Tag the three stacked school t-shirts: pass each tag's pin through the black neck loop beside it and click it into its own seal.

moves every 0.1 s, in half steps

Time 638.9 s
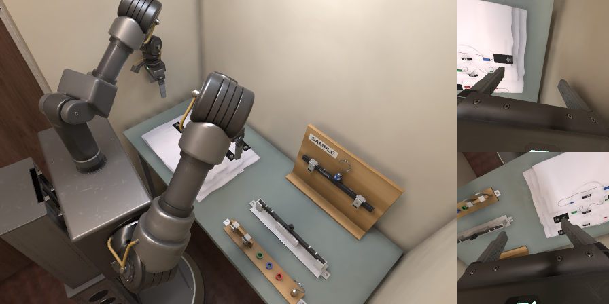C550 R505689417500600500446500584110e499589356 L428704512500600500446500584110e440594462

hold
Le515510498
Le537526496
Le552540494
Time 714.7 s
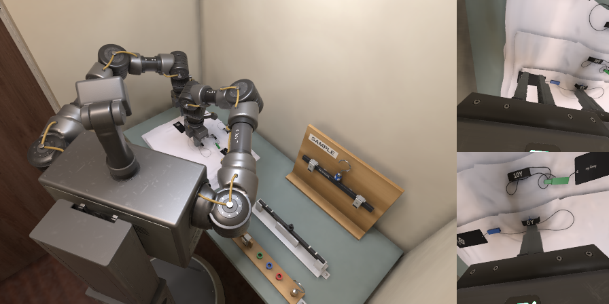C550 R473743466500600500565500424000e517648432 L456733500500600500565500424019e405645471

hold
hold
R500500500500500500510
R500500500500500500509
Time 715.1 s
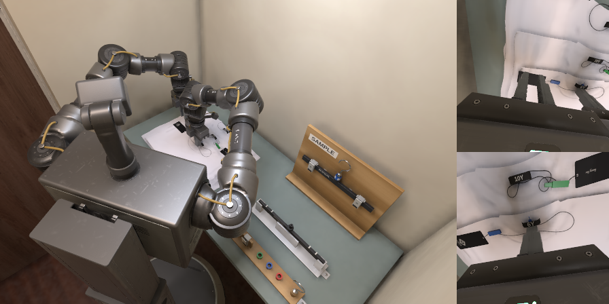C550 R474744466500600500565500424000e518648432 L456733500500600500565500424019e405645471

hold
hold
R500498500
R499486498
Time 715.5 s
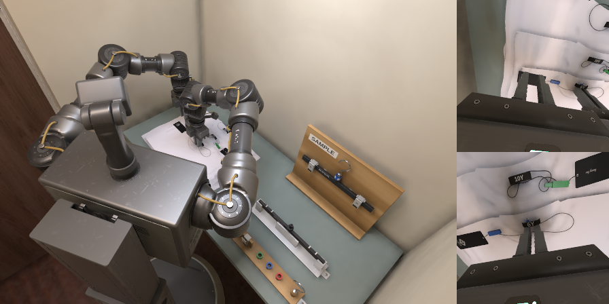C550 R474744467500600500565500424008e518648432 L456733500500600500565500424019e405645471

R499472494500500500506
R511468479500494500500
R527474460500488500500 L505500492
R551478437500478500500e569464479 L532510460
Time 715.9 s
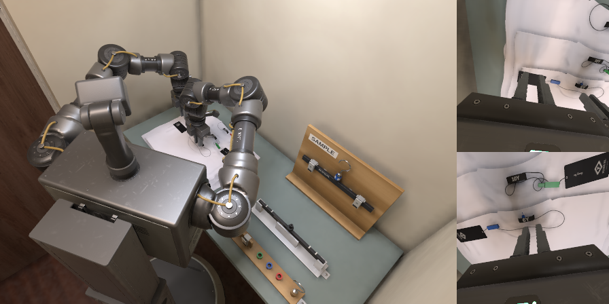C550 R475739464500600500567500426014e522644430 L456733500500600500565500424019e405645471

R567478418500470500500 L563520422
R579478403500466500500 L582526399e556510485
R582482399500466500500 L580526400e562500479
R568486415499472498500 L565520419
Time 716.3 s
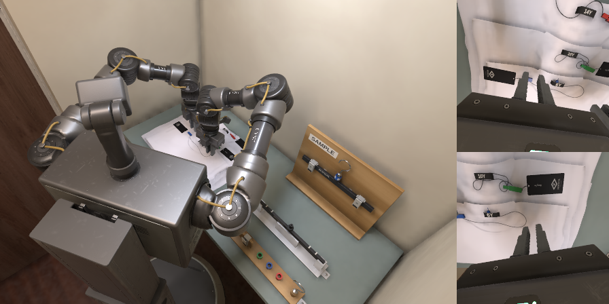C550 R491734445500600501582501443014e541637423 L470738482500600500565500424019e415646469

R551490434497478499500 L549516438
R527494463497486499500 L535514453
L524510467
L515504482
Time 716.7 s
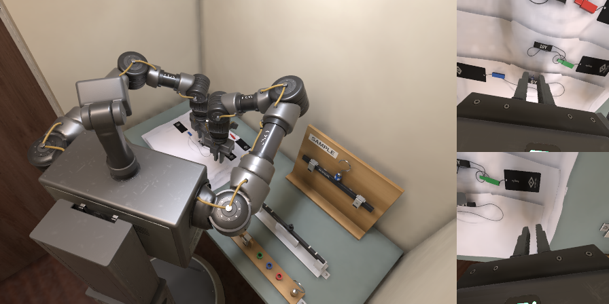C550 R497733436500600500588500452014e549635419 L478740473500600500565500424019e422648466

R500500500 L505502492
R500500500
hold
hold
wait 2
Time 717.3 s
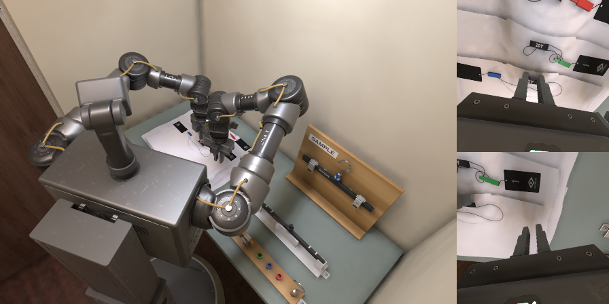C550 R497733436500600500588500452014e549635419 L479741471500600500565500424019e423648466

L500504507500504500493
L498510513500506500500
L496514509
L498512504500502500500
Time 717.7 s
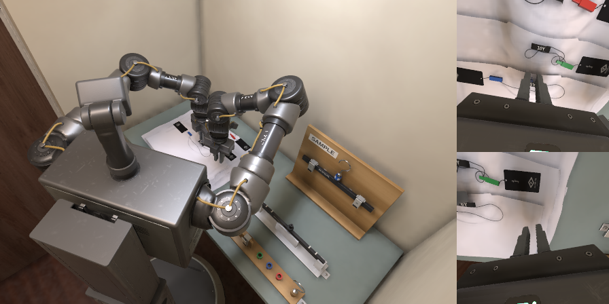C550 R497733436500600500588500452014e549635419 L479742473500600500563500422012e423649466

L497508499
L499504498
hold
L500500500500500500488
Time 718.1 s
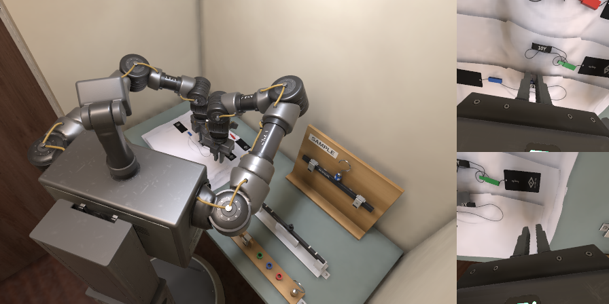C550 R497733436500600500588500452014e549635419 L479744473500600500563500422012e423650466

hold
hold
hold
hold
L503500501
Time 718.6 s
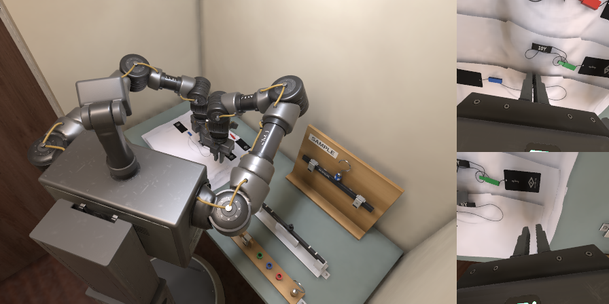C550 R497733436500600500588500452014e549635419 L479744473500600500563500422005e423650466

L506498506
L511496510
L513494511
L508492509500494500500
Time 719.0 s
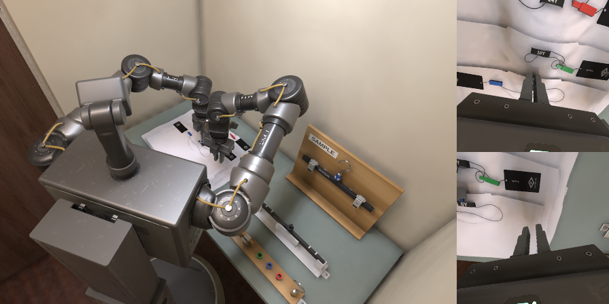C550 R497733436500600500588500452014e549635419 L481743474500600500563500422005e425650465

R500500500500498500500 L500490507500488500500
R496498498500490500500 L492486510500480500500
R493496497500480500500 L487482510500472500500
R489496497500470500500 L484480512500462500500
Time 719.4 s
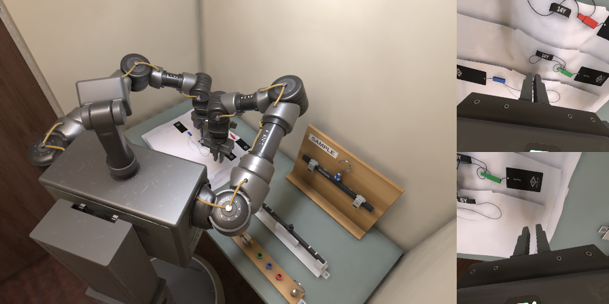C550 R497733436500600500590500456014e548634419 L480741476500600500570500429005e423649465

R488496500502464499500 L483482510500456500500e483486506
R489498516512458497500 L483486510500454500500e486482504
R489500539523456496500 L481490511500452500500e483488506
R482502562536454497500 L479494512500442500500e477496509
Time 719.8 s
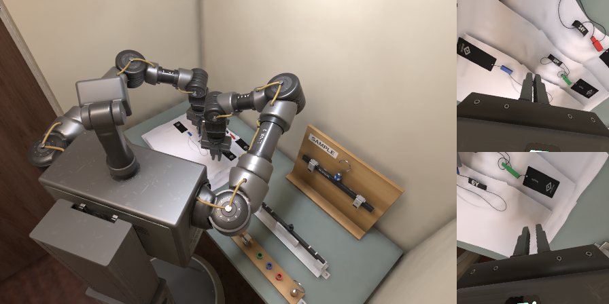C550 R495732439501600508599500485014e545633420 L476737478500600500590500457005e420647467

R472504578546452498500 L477498512500432500500e479496508
R458506586552454501500 L476500510500424500500e477500509
R445508587557458505500 L475500508500420500500e477500509
R434510584558462512500 L476500507500426500500e479498508
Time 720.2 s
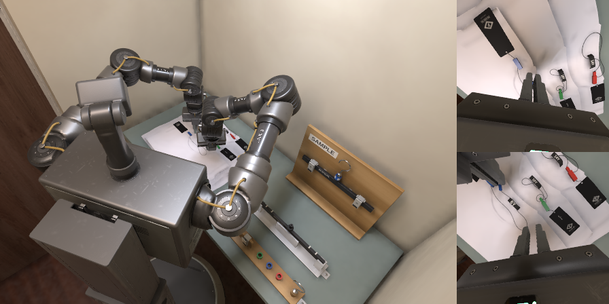C550 R487733456493591540598500518014e544638422 L471737480500600500600500508005e415646469

R431512576558468514500 L481500507500442500500e483496506
R441514568554478516500 L490500503500466500500
R451516558550488517500e533604492
R465518547542494515500
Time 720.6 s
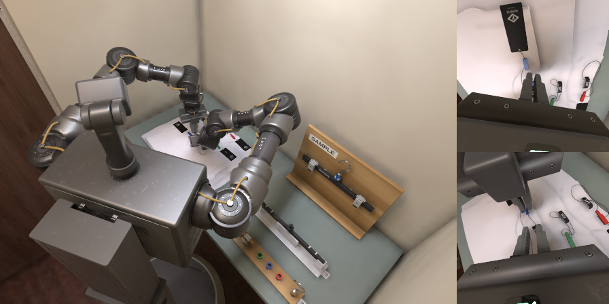C550 R475736468477573564594500534014e548656423 L469737481500600500594500535005e413646469

R477516535533498513500
R491508520520500509500
hold
hold
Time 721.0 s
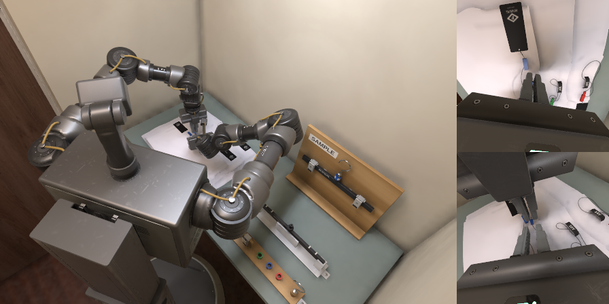C550 R471738474471558577594500535014e552667421 L469737481500600500594500535005e413646469

hold
hold
hold
hold
R497500507500502500500
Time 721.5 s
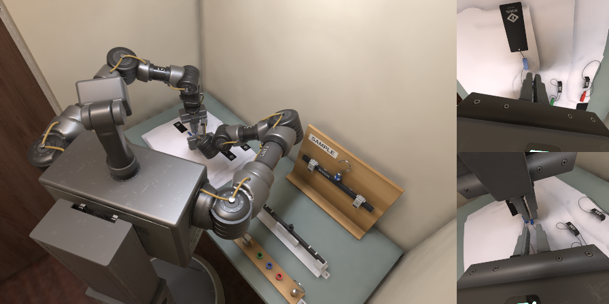C550 R471739474471557577594500535014e553668421 L469737481500600500594500535005e413646469

R497502514
R495502515
R497500511 L498500501
hold
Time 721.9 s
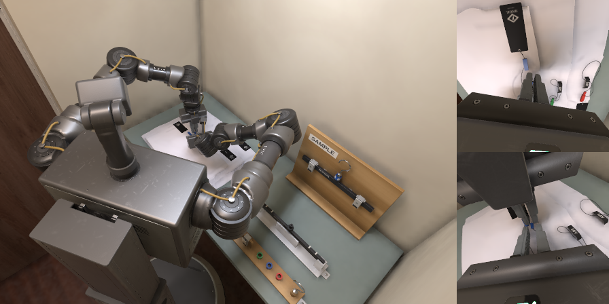C550 R470739477472558577594500534014e551668422 L469737482500600500594500535005e413646469

R501500502500500500486
hold
hold
hold
L499500498500500500523
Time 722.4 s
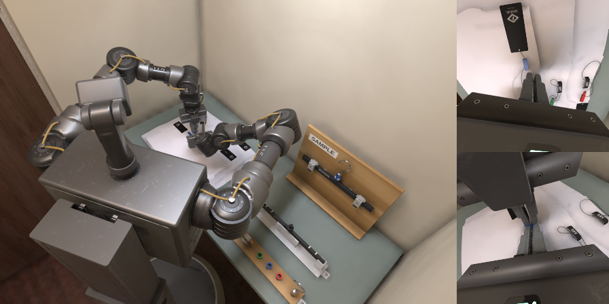C550 R470739477472558577594500535005e551668421 L469737482500600500594500535005e412646469

hold
hold
L500498500
hold
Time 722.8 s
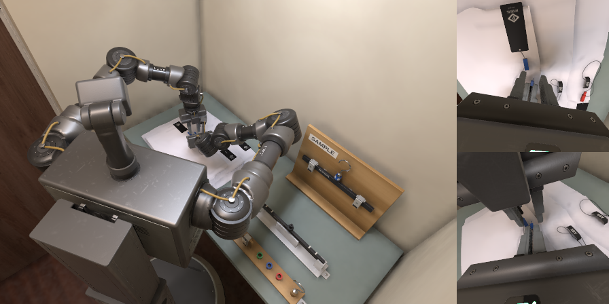C550 R470739477472558577594500534005e551668421 L468737481500600500594500535028e412646469

R499498498
L500500500
L497500507
R500500500 L494500513500498500500
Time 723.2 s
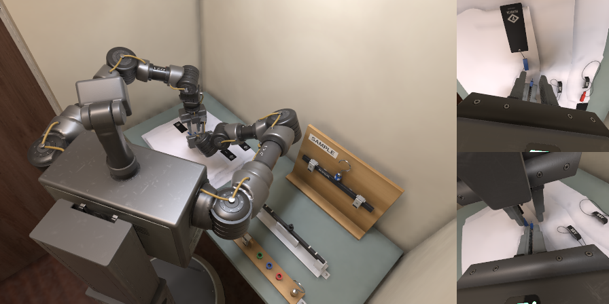C550 R470739477472558577594500535005e551668422 L468737482500600500594500534028e412646470

L488504514500490500500
L484508512500480500500
L479510508500468500500
L477512504500460500500
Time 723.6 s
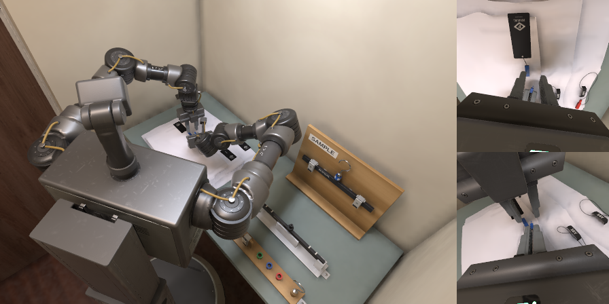C550 R470739477472558577594500535005e551668421 L465738484500600500589500546028e410648471

L478512502500460500500e483506506
L483512499498468501500e488496503
L490506499500480500500e496492500
hold
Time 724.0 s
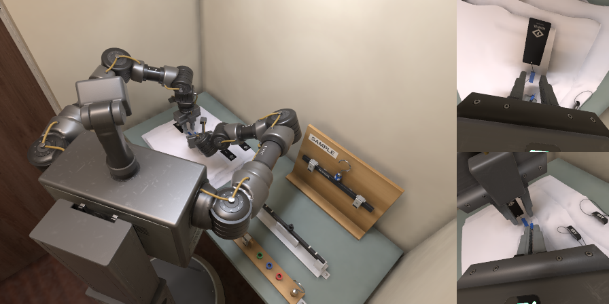C550 R470739477472558577594500535005e551668421 L462741484500600500576500565028e407648471

hold
hold
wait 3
L498508501500500500488
L498516501
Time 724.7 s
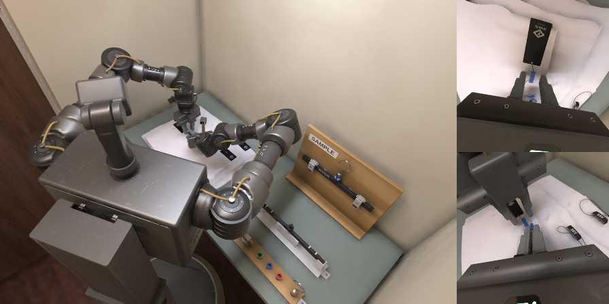C550 R470739477472558577594500535005e551668421 L462741484500600500576500565028e407648471

L498518501
L500512500500502500500
hold
L500500500500500500484
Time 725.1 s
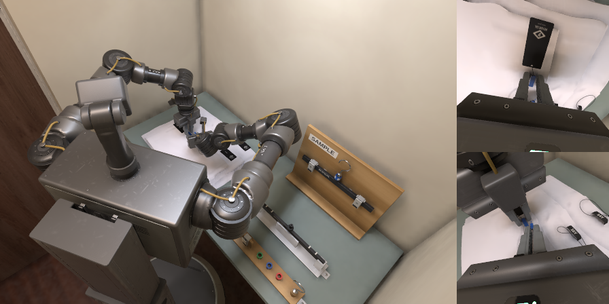C550 R470739477472558577594500535005e551668421 L462744485500600500576500565016e407650472

hold
hold
hold
R497500499 L500498500
R490500499503500501500 L500492500
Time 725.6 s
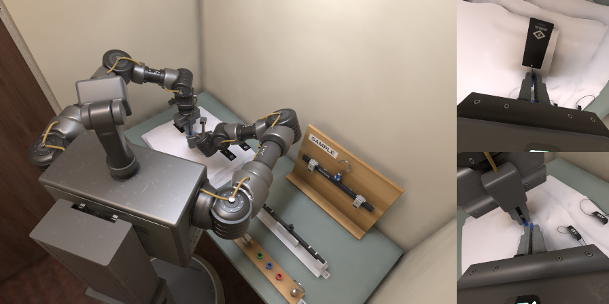C550 R470739477472557577594500535005e551668422 L462744485500600500576500565008e407650472

R481502500504500500500 L498484501500504500500
R474502499505500501500 L493480504500518500500
R469502500505500501500 L491478508500536500500
R472502500505500501500 L489482509499546498500
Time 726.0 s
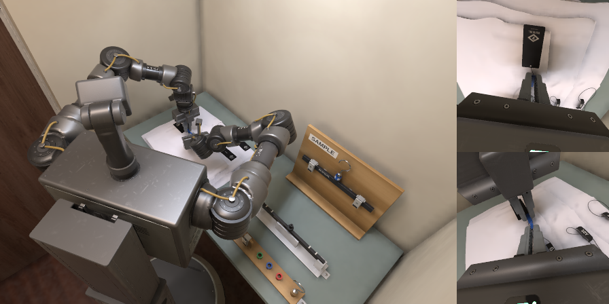C550 R465739477471555579594499535005e548671423 L460740486500600500585500552008e406647472

R479502501504500502500 L491484508499548498500
R488500500 L493492504498534501500
hold
hold
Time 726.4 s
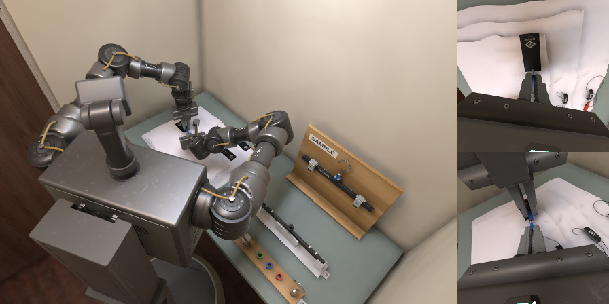C550 R463739477471553579594500534005e546672424 L459738487500600499594500534008e405644471

hold
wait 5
R498500501
R499500503
R499500503
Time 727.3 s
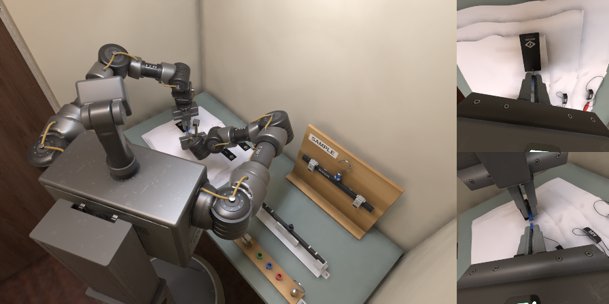C550 R463739477471553579594500534005e546672424 L459738487500600499594500535008e405644471

R499500503
R499500505
R498500508
R497500507
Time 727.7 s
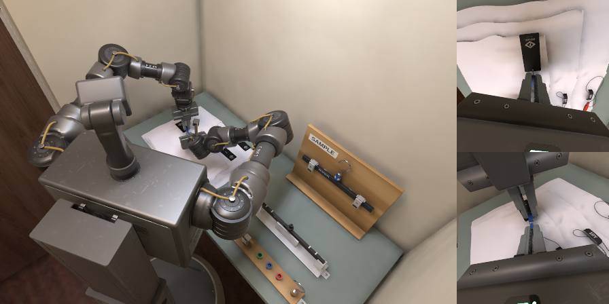C550 R463740478471553579594500535005e545672424 L459738487500600499594500535008e405644471

hold
L501498497
hold
hold
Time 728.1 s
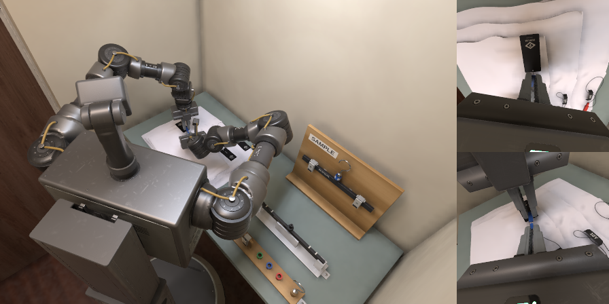C550 R462740478471553579594500534005e545672424 L459738487500600500594500535008e405644471

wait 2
R499500505
R497500511
R495500515
R494500518
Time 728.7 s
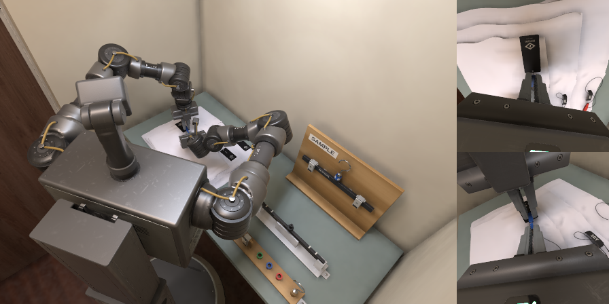C550 R462740479471553579594500535005e545672424 L459738487500600500594500535008e405644471

R494500518
R495500515
R496500512
hold
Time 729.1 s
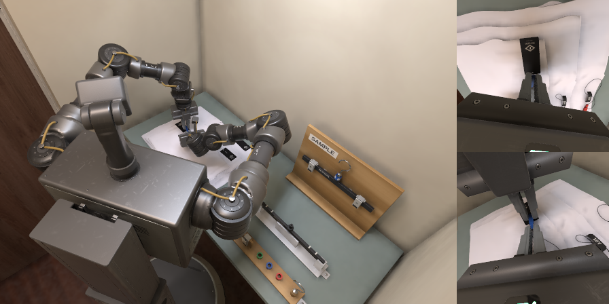C550 R461740481471554579594500535005e544672425 L458738488499600501594500535008e405644471

R499500503
R504500495
R505500490
R504500488
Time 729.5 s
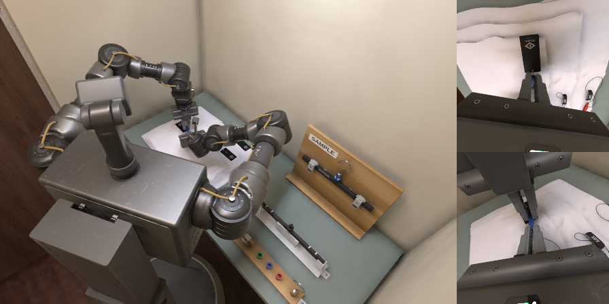C550 R462739480471553579594500535005e545672424 L459738487500600500594500535008e405644471

R504500491
hold
hold
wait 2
R501500497500500500511
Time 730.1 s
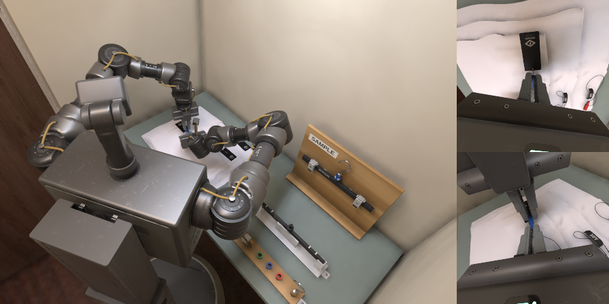C550 R462739479471553580594500534005e545672424 L459738486500600499594500535008e405644471

hold
hold
R501500497
R502498492 L502504499
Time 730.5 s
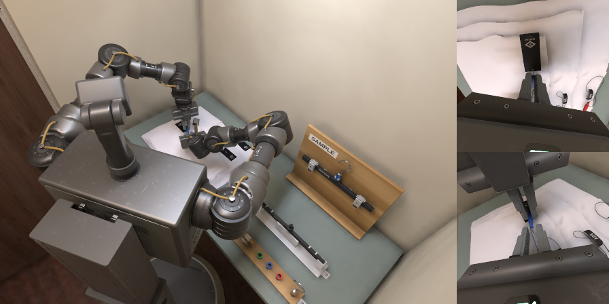C550 R462740479471553580594500534016e545672424 L459738487500600499594500535008e405644471

R506496482 L505510497
R511488472493500497540e505474501 L506516494502500499500
R514474466482500494540e492444507 L506520494
R519460454470500490540e480414514 L506520494
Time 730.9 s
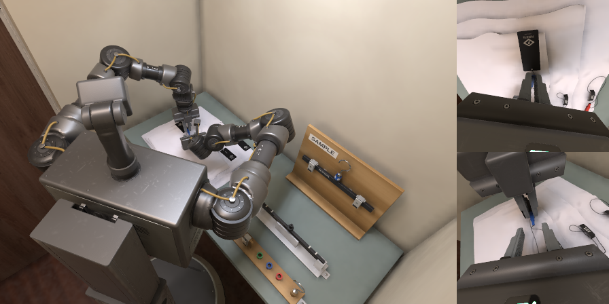C550 R464737474471557577594500535044e546668424 L460741486500600500594500535008e406646471

R530458438458502485536e469386514 L506518494
R546458421448506480500 L504512495
R562460405440512478500
R571460392435518478500 L500502500501500502510
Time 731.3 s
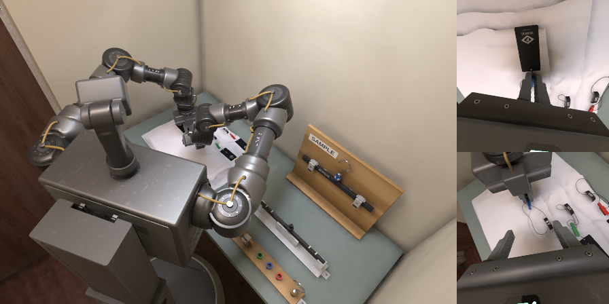C550 R472729459481582555595501532080e541644425 L461744485500600500594500535008e407648471

R570464383435524481500 L500500500501500502508
R563468380437526484500e502422473 L502500499500500500500
R552472385442528488500e508440474
R541472398451528492500 L498492501
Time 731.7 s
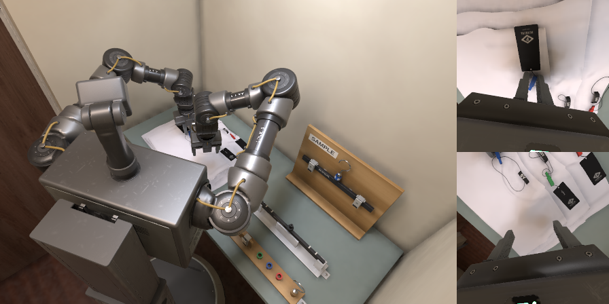C550 R485722436497598518599501515080e542628420 L461744485500600500594500535016e407648471

R530474421463526497500 L497472502500502500500
R521478445476524498500 L488442503500508500540
R515480470487520498500 L471402506500518500540e461422493
R508482486495514499500 L452376510500530500540e446402488
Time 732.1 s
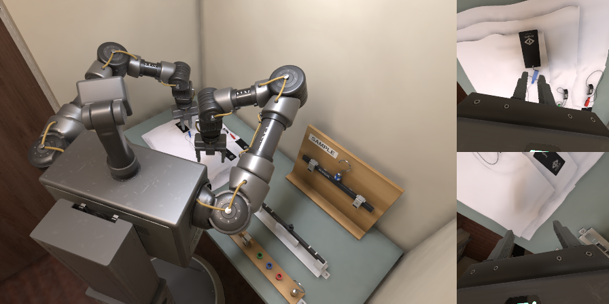C550 R490718424500600501600500500080e546624416 L460736486500600500595500531021e403640471

R501490495 L438374514500538500540e439404483
R499496498500502500500 L438402514500538500537
L449456512498532501500
R501500502 L461498509498524501500
